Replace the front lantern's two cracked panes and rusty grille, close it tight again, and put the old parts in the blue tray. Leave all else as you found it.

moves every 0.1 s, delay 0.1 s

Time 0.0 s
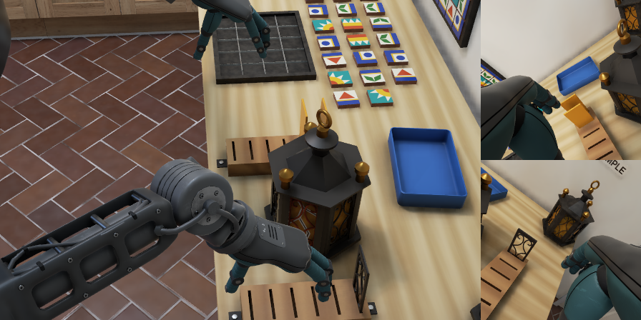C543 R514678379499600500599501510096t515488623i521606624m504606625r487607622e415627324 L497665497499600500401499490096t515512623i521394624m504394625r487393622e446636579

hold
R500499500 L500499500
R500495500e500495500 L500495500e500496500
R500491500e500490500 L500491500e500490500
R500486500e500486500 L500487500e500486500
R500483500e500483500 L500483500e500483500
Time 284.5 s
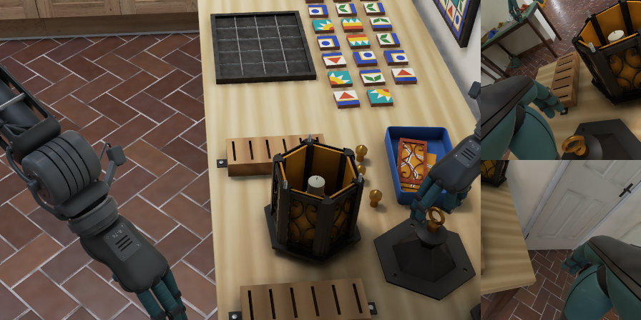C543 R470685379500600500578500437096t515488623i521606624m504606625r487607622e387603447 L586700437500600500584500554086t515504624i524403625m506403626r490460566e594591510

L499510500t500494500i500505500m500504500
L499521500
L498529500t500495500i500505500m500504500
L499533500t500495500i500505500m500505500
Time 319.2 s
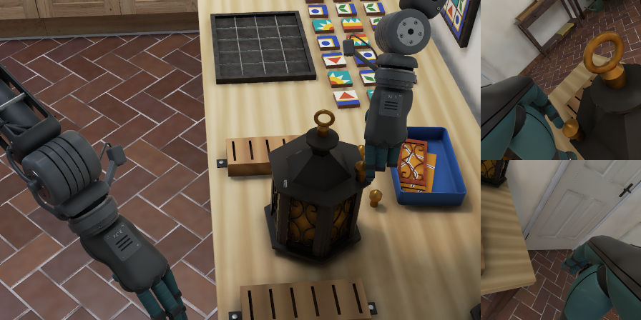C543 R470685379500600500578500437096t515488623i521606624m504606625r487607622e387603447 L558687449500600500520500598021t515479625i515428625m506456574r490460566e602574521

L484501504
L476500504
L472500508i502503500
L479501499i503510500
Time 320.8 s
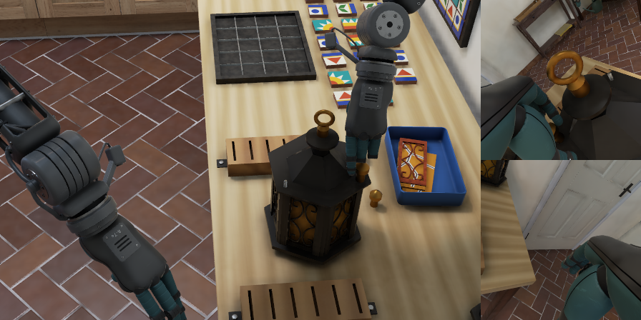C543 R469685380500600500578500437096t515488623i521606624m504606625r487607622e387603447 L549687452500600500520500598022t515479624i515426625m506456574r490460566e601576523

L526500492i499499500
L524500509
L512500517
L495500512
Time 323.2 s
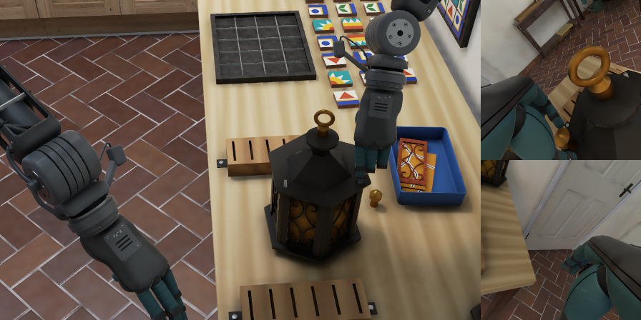C543 R470685379500600500578500437096t515488623i521606624m504606625r487607622e387603447 L553687447500600500520500598021t515479625i515428625m506456574r490460566e602576519

hold
hold
L507500500
L513500501
L514500509
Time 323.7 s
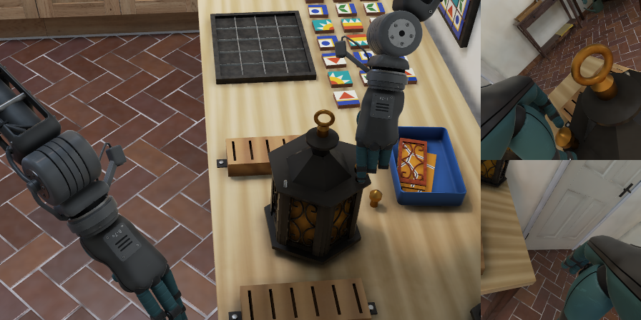C543 R470685379500600500578500437096t515488623i521606624m504606625r487607622e387603447 L555687447500600500520500598021t515479625i515428625m506456574r490460566e602575520

L507500516
L495500512
L484500503
L477501504
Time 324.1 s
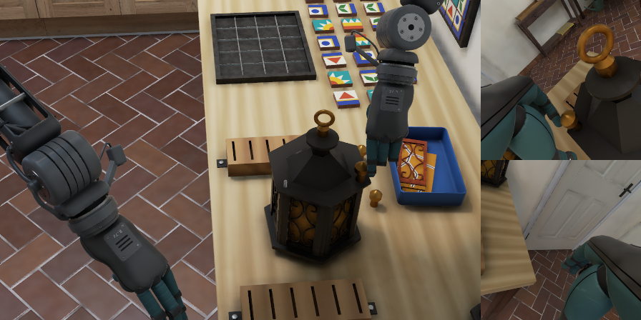C543 R470685379500600500578500437096t515488623i521606624m504606625r487607622e387603447 L557687451500600500520500598023t515479625i514426625m506456574r490460566e602574524

L474501509
L481501500i502509500
L496500485i501510500
L514499481i500503500
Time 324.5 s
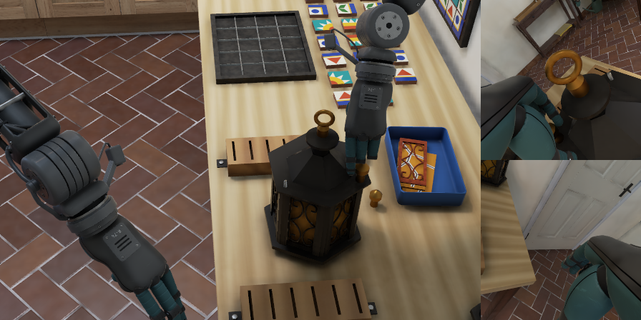C543 R470685380500600500578500437096t515488623i521606624m504606625r487607622e387603447 L549687451500600500520500598022t515479624i515428625m506456574r490460566e601577520

L526500492i500499500
L524500508
L512500515
L495500511
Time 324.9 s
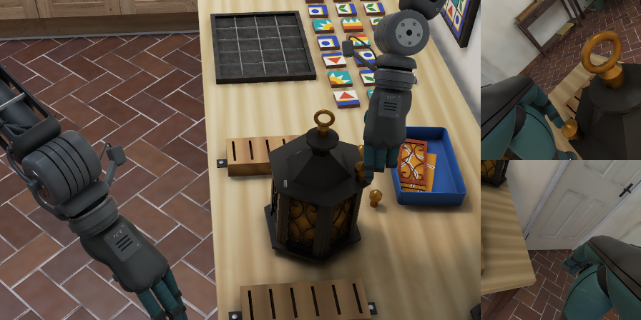C543 R470685379500600500578500437096t515488623i521606624m504606625r487607622e387603447 L557687449500600500520500598021t515479625i515428625m506456574r490460566e602574521

L484500503
L476500505e496509502
L474501509i501504500e495509504
L482501500i502509499
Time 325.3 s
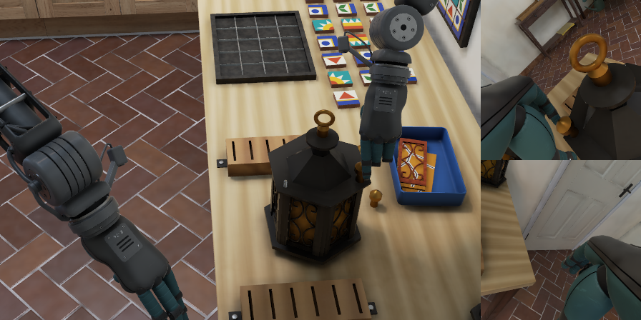C543 R470685379500600500578500437096t515488623i521606624m504606625r487607622e387603447 L552687452500600500520500598026t515479625i514419626m506456574r490460566e601576524

L496500485i501510499
L506500481i500503500
L512501491i500499500
L510500498
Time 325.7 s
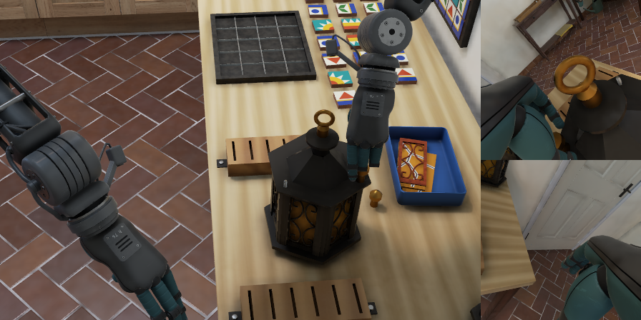C543 R470685379500600500578500437096t515488623i521606624m504606625r487607622e387603447 L551687447500600500520500598021t515479624i515430625m506456574r490460566e601577519

hold
L500500500
hold
hold
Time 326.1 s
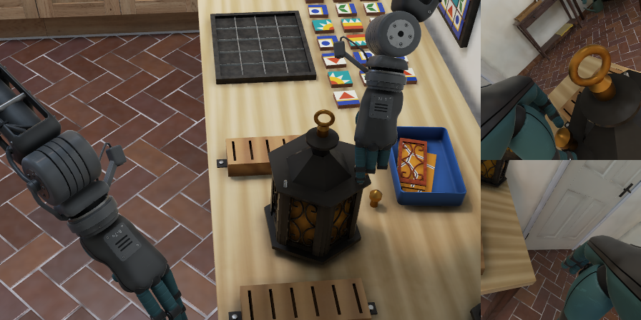C543 R470685379500600500578500437096t515488623i521606624m504606625r487607622e387603447 L553687447500600500520500598022t515479625i515428625m506456574r490460566e602576519

Lt500495500i500504500
L500500500500498500500
L500500500500485500500t500495500i500504500
L500500500500472500500t500495500i500504500
L499501501500466500500t500495500i500504500
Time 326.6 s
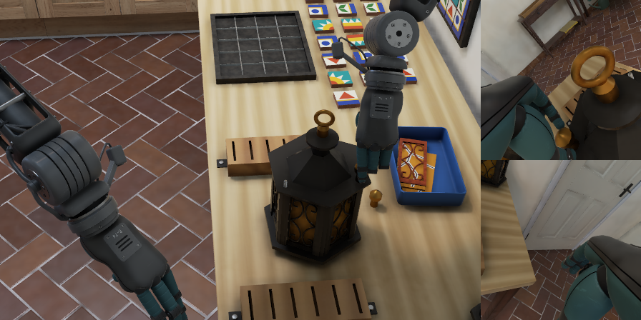C543 R470685379500600500578500437096t515488623i521606624m504606625r487607622e387603447 L553687447500600500511500599015t515474624i515431625m506456574r490460566e601578520

L499500499499467500500t500495500i500504500
L500500500499479500500t500501500i500504500
L500500500500492500500t501493498i500506499m500500499
Lt502485495i501513496m500500497r500500497
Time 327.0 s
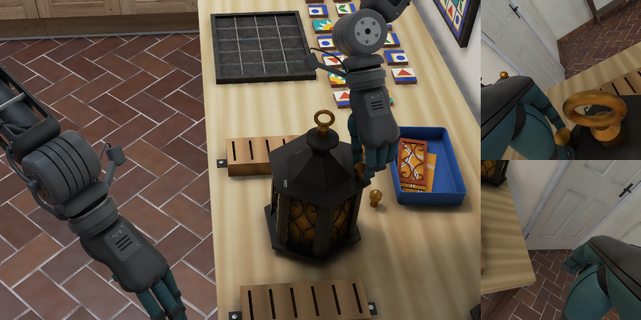C543 R470685379500600500578500437096t515488623i521606624m504606625r487607622e387603447 L553688447500600500468500595012t514472625i515434626m506456574r490460566e596585523

L499500500500503500500t503478493i503518493
L499500500500517500500t502486496i502512496m500500497r500500497
L500500499500531500500t501492498i501507498m500500497r500500497
L500499499500538500500t502492498m500500497
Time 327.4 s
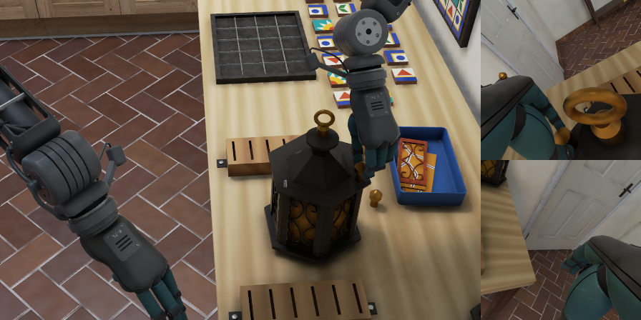C543 R470685379500600500578500437096t515488623i521606624m504606625r487607622e387603447 L553688447500600500477500597009t514470624i515435625m506456571r490460563e597583523

L499499499500541500500t501491498m500500497r500500497
L499500499500541500500t500490497i501509497m500500497r500499497
L500500499500539500500t500488496i502511497m500500497e517472452
L501500500501528500500t500485496i502512497m500500497r500499498
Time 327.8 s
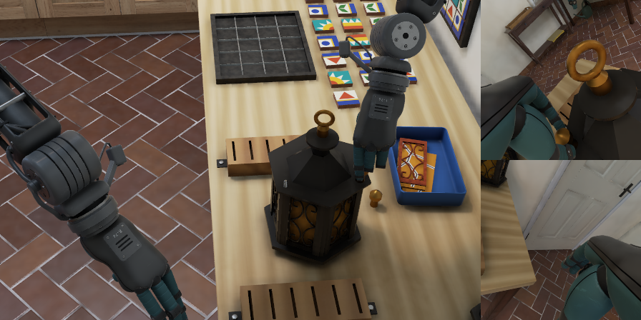C543 R470685379500600500578500437096t515488623i521606624m504606625r487607622e387603447 L553688447500600500535500594010t516471624i515436625m507456567r490459559e603574516

L501499500501513500500t500483495i503513496m500500497r500499498
Lt499482494i503516495m500499498
Li503517494m500499498r500499499
Lt499481494i502518494r500499499
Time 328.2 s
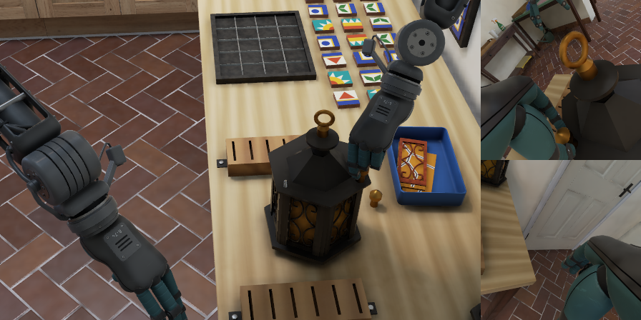C543 R470685379500600500578500437096t515488623i521606624m504606625r487607622e387603447 L553688447500600500558500582009t516470624i516435625m507455563r490458556e606568505

Lt500481494i502519494
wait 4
L500499499
hold
hold
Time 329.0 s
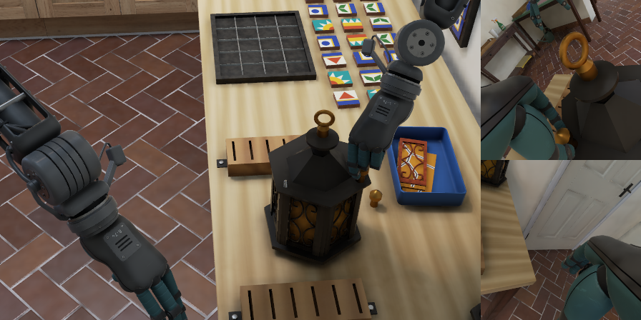C543 R470685379500600500578500437096t515488623i521606624m504606625r487607622e387603447 L553688447500600500558500582009t515470624i516436625m507455562r490457556e606568505

L500499499500510500500
L500499499500520500500
L501499499500524500500
L500499499500523500500e500493479
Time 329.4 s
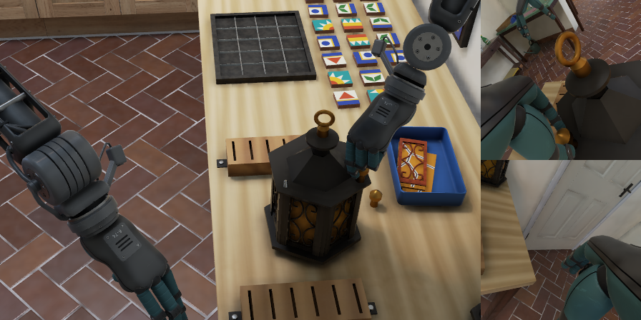C543 R470685379500600500578500437096t515488623i521606624m504606625r487607622e387603447 L553687447500600500575500566009t516470624i515436625m507455562r490457556e607565498

L500499499500515500500
hold
hold
L500500499t499484495i502514495
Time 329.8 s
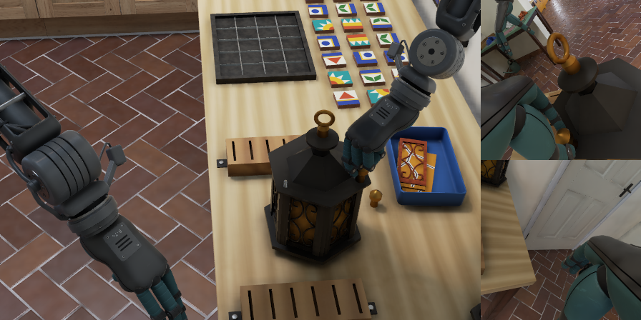C543 R470685379500600500578500437096t515488623i521606624m504606625r487607622e387603447 L553688447500600500583500556010t516470624i515436625m507455562r490457556e607565495

Lt500495499i501505499
Lt500501500i500499500
L500500499500498499500t500503500i500497500e500502503
L500500500500485500500t500505500i500495500
L500500500500469501500t499507500i500492500m500501505r500502504
L500500501500458500500i500495500m500502507r500501505e500504515
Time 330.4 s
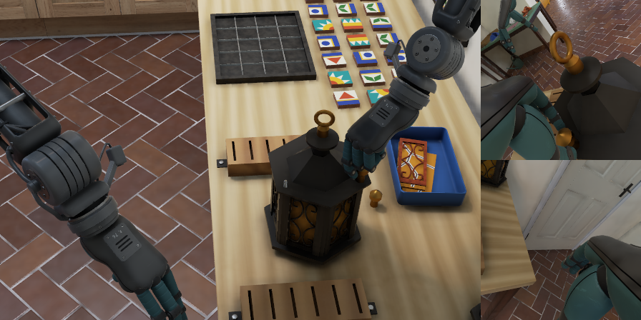C543 R470685379500600500578500437096t515488623i521606624m504606625r487607622e387603447 L553687447500600500573500568016t516475625i515432625m507455562r490457556e607565498

L500500500500453500500t499503500m500501508r500500506
L500500501500451500500m500500506r500501506e493521527
L500500500499451500500m500500505e489529531
L500500501500455500500r500501503e486530525
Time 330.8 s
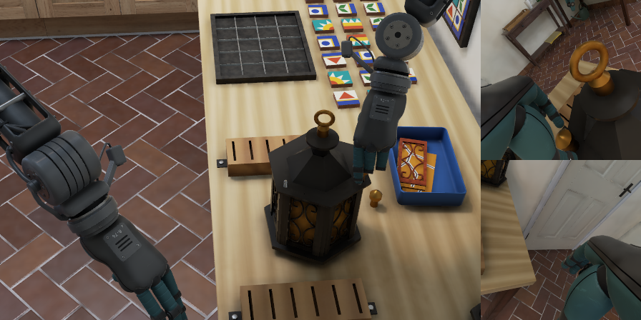C543 R470685379500600500578500437096t515488623i521606624m504606625r487607622e387603447 L553687446500600500521500598022t515479625i515428625m507457571r490458562e606570505

L500500501500462500500e485528521
L501500501500478500500t500499500r500500501
hold
L501500499499499499500
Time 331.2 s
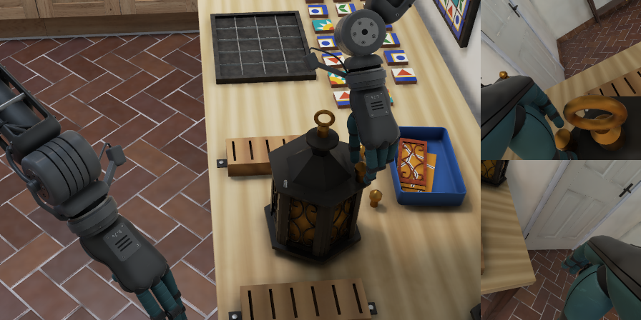C543 R469685379500600500578500437096t515488623i521606624m504606625r487607622e387603447 L553687447499600501468499595022t515479625i515428625m507457574r490459565e600581514

hold
L499500500
hold
Lt500494500i500504500
hold
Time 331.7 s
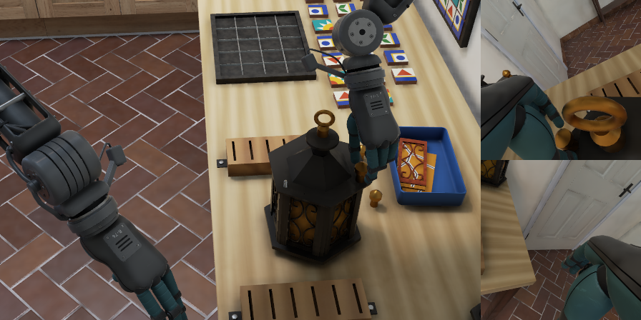C543 R470685379500600500578500437096t515488623i521606624m504606625r487607622e387603447 L553687447500600500467500595021t515478625i515428625m507457574r490459566e600581514

L500501500t500494500i500504500
Lt500495500i500504500
Lt500495500i500504500
Lt500500499i500504500
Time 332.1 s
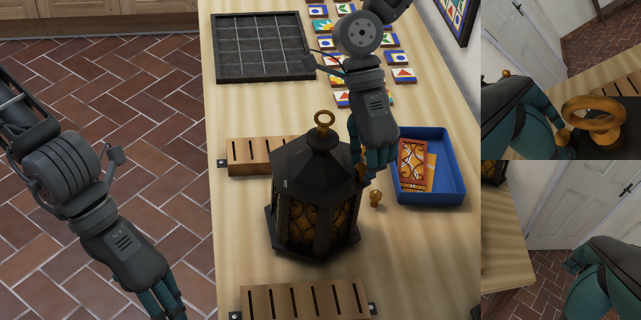C543 R470685379500600500578500437096t515488623i521606624m504606625r487607622e387603447 L553688447500600500468500595012t515472625i516433625m507457574r490459566e600581514

Li500504500
Lt500493498i500504499
Lt501484497i501510497m500500498r500500498
Lt502477494i503517494m500500497r500500497
L500500499500503500500t502478493i503518494m500500497
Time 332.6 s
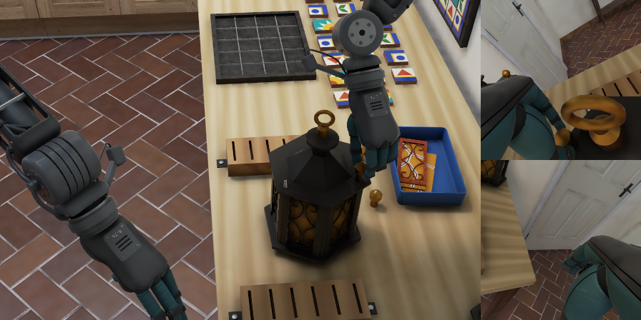C543 R470685379500600500578500437096t515488623i521606624m504606625r487607622e387603447 L553688447500600500468500595009t515470624i515436625m507457573r490459565e600581514

L500500499500516500500i503519493m500500497r500500497
L500500499500531500500m500500497r500500497
L500500499500542500500m500500497
L500500499501547500500t498479493m500500497r500499497
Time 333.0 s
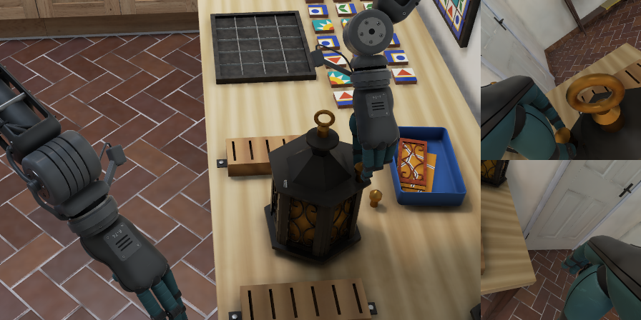C543 R470685379500600500578500437096t515488623i521606624m504606625r487607622e387603447 L553688447500600500490500600008t518470624i515436625m507457569r490459561e602577514

L500500499501546500500
L500500499500539500500t494480493m500500497r500499497
L502499499500523500500
hold
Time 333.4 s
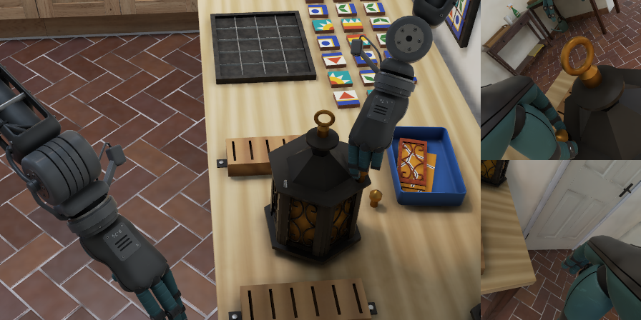C543 R469685379500600500578500437096t515488623i521606624m504606625r487607622e387603447 L552688447500600500551500586006t520468624i516437625m507457566r490458558e606568504

Lm500499498r500499499
hold
hold
L504499496499506499500t494482494m500499499
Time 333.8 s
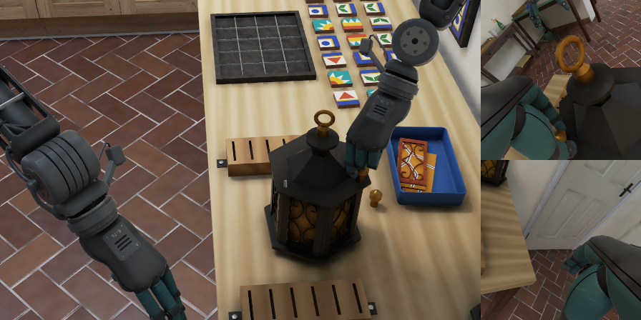C543 R469685379500600500578500437096t515488623i521606624m504606625r487607622e387603447 L552688448499600501557500582006t519467624i516437624m507456563r490457556e607567503

L504499496499512499500
L504499496500514499500
L505499496500513499500
L505499495499508499500t492483494
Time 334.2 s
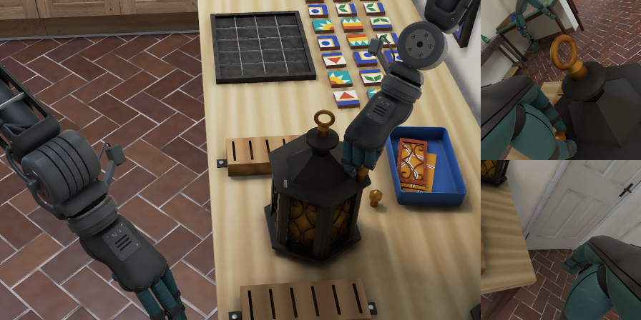C543 R469685379500600500578500437096t515488623i521606624m504606625r487607622e387603447 L551688448500600501570500571005t519467624i516439624m507455563r490457556e607566499

L505499495499503499500
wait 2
L505500494t494488496i502512496
Lt498496499i501504499
Lt500501500i500499500
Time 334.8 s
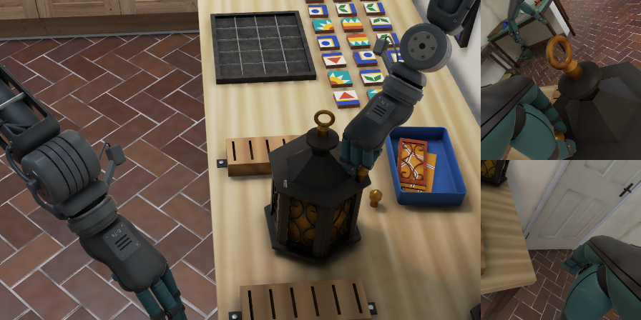C543 R469685380500600500578500437096t515488623i521606624m504606625r487607622e387603447 L551688448500600501574500568004t519466624i516439624m507455563r490457556e607565498

L505499494499498499500t499503500i499497500
L505499495499487500500t498505500i499495500
L503500497500476500500t495511500i499490501m500501505r500502504
L500500500500471500500t494510499i499489500m500502507r500501505
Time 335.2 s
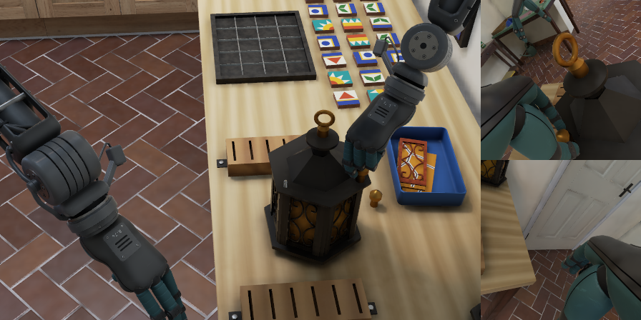C543 R470685379500600500578500437096t515488623i521606624m504606625r487607622e387603447 L553687447500600500568500573012t521472625i516435624m507455563r490457556e607566500

L499500500500472500500t496507500i499493501m499502507r500501505
L500500501500482500500t498501500i499500500m499500506r500501506
Li500503500m500500505
Lm500500502
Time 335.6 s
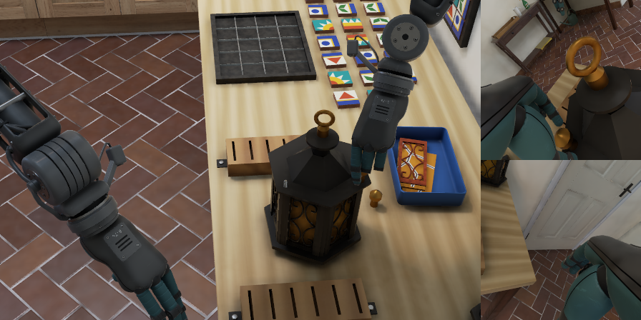C543 R470685379500600500578500437096t515488623i521606624m504606625r487607622e387603447 L553688447500600501537499593024t515480624i515425625m506457571r490459562e606569506

L500500501500500500500m500500502
Lr500500501
hold
hold
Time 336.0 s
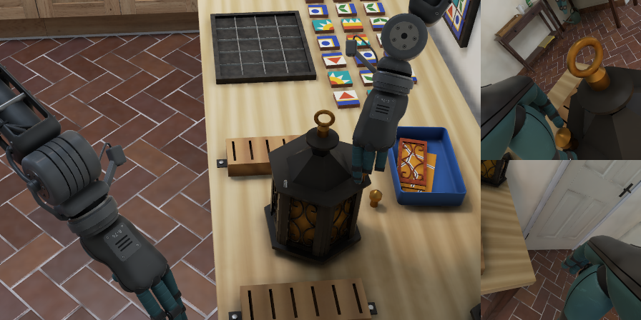C543 R470685379500600500578500437096t515488623i521606624m504606625r487607622e387603447 L553687447500600501536499593021t515479624i515428625m506457574r490460566e606569506

hold
L499501500
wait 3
L500499500499500500500t500495500i500504500
hold
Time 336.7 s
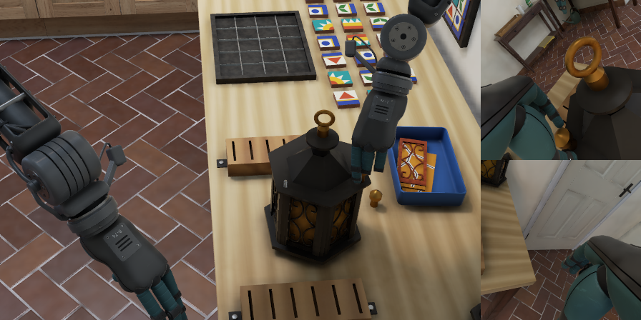C543 R470685379500600500578500437096t515488623i521606624m504606625r487607622e387603447 L553688447500600500536500593021t515479624i515428625m506457574r490460566e606570507

L500499500t500495500i500504500
Lt500496500i500504500
L501500500500499500500t500496500i500504500
Lt500496500i500504500
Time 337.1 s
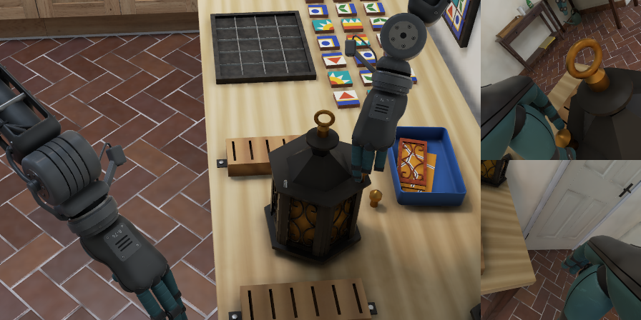C543 R470685379500600500578500437096t515488623i521606624m504606625r487607622e387603447 L553687447500600500536500593014t515473624i515432625m506457574r490460566e606570507

Lt500501500i500504500
Lt500497499i500503499
Lt501487496i502511496m500500498r500500498
Lt502478493i503519493m500500497r500500497
Lt502476491i503521492m500500497
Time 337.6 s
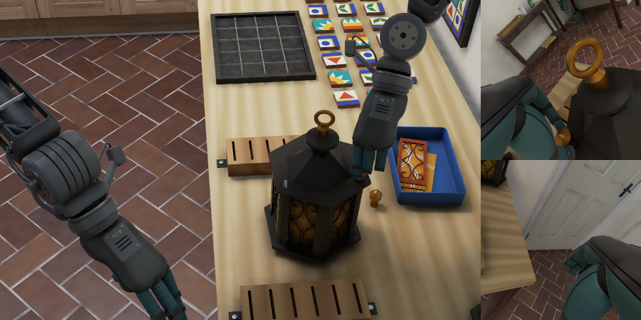C543 R470685379500600500578500437096t515488623i521606624m504606625r487607622e387603447 L553688447500600500536500593009t515470624i516436625m506457572r490460564e606570507

L500500500500502500500t502477492m500500497r500500497
L500499500500512500500m500500497r500500497
L500499499500522500500m500500497
L499500499500527500500m500500497r500500497
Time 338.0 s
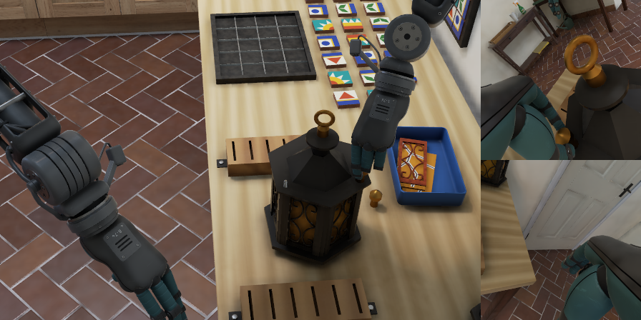C543 R470685379500600500578500437096t515488623i521606624m504606625r487607622e387603447 L553687447500600500551500586008t518470624i515436624m506457569r490460561e606568504

L499500500500526500500
L499500501500517500500t497478492m500500497r500499497
hold
Lt494479492i504522492m500500497r500499498
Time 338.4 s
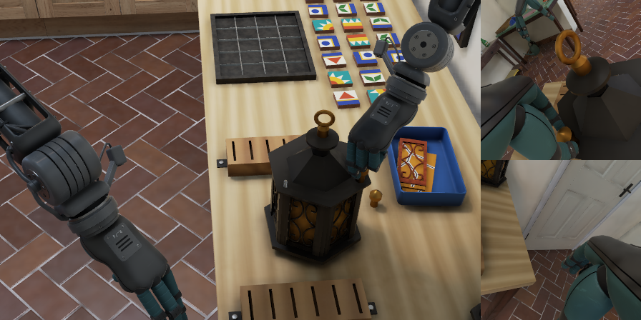C543 R470685379500600500578500437096t515488623i521606624m504606625r487607622e387603447 L553687447500600499570501571008t521469624i515436625m506457566r490459558e607566500

hold
hold
L500500499500508500500t495479492m500499499r500499499
L500499499500515500500
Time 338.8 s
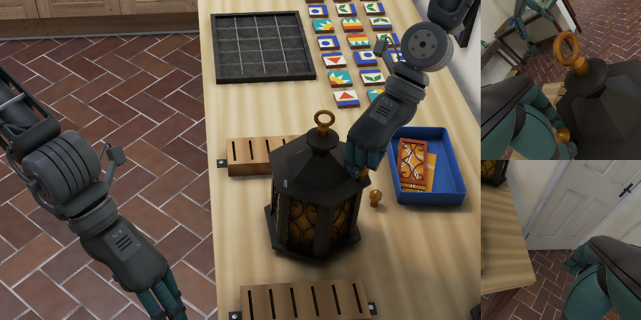C543 R470685379500600500578500437096t515488623i521606624m504606625r487607622e387603447 L553688447500600499573501568008t519469624i515436625m507456563r490458556e607566499

L500499499500518500500e499501493
L500500498500517500500
L502500497500510499500
L502499497
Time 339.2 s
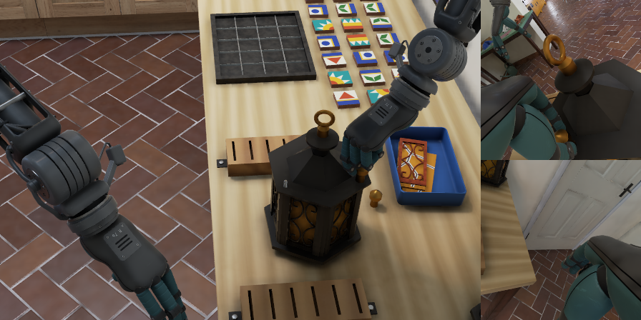C543 R470685379500600500578500437096t515488623i521606624m504606625r487607622e387603447 L552688448500600500586501551007t519469624i515437625m507456563r490457556e607566497

L502499497500501500500t494479492m500499500r500499500
hold
hold
hold
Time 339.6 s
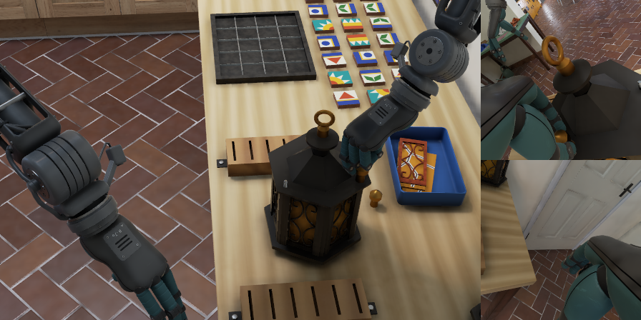C543 R470685379500600500578500437096t515488623i521606624m504606625r487607622e387603447 L552688448499600500587501550007t518469624i516437624m507455563r490457556e607566497

L502500495t496484495i503516495e500502503
Lt499495499i501505499e499504503
Lt500501500i500499500
L502498496t500503500i499496500
